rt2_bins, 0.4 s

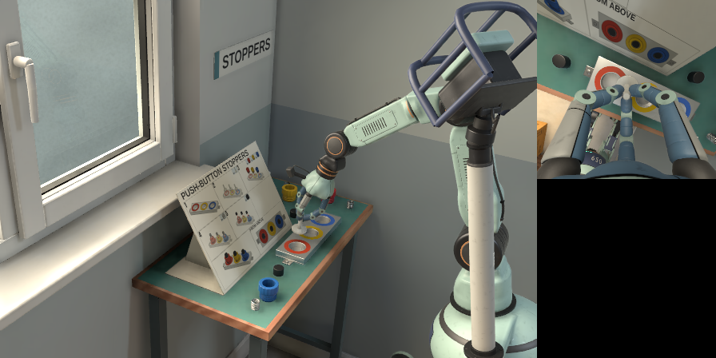R 459 42 110, 33 12 -94, -2 -99 -13, 8, tips 0 -12 146, 11 6 146, -10 6 146. Base. Camera -207 1464 997, 43 -78 -44, -86 -50 5

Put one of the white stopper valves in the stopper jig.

0 122 148 113 127 146 137 255 128 128 128 128 128 128 128 128 128 128 128 128
